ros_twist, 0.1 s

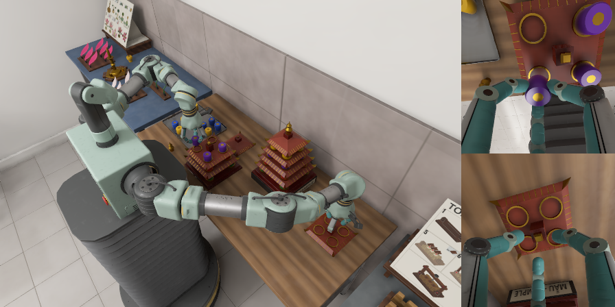R 557 -543 87, 0 0 -100, -70 71 0, 45, tips 0 -31 146, 27 15 146, -26 15 146. L 372 93 188, 1 0 -100, 38 -92 0, 30, tips 0 22 146, 20 -11 146, -20 -12 146. Base. Camera -65 -787 1118, 39 56 -73, 78 -63 -6

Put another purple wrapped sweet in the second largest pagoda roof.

right_twist: {linear: {x: 0.000, y: 0.000, z: 0.000}, angular: {x: 0.00, y: 0.00, z: 0.00}}
right_gripper: {position: 0.045}
right_thumb: {thumb_x: 0.000, thumb_y: 0.000, thumb_z: 0.000}
right_index: {index_x: 0.000, index_y: 0.000, index_z: 0.000}
right_middle: {middle_x: 0.000, middle_y: 0.000, middle_z: 0.000}
left_twist: {linear: {x: -0.001, y: 0.002, z: -0.014}, angular: {x: 0.00, y: 0.00, z: 0.00}}
left_gripper: {position: 0.015}
left_thumb: {thumb_x: 0.000, thumb_y: 0.000, thumb_z: 0.000}
left_index: {index_x: 0.000, index_y: 0.000, index_z: 0.000}
left_middle: {middle_x: 0.000, middle_y: 0.000, middle_z: 0.000}
cmd_vel: {linear: {x: 0.000, y: 0.000}, angular: {z: 0.00}}
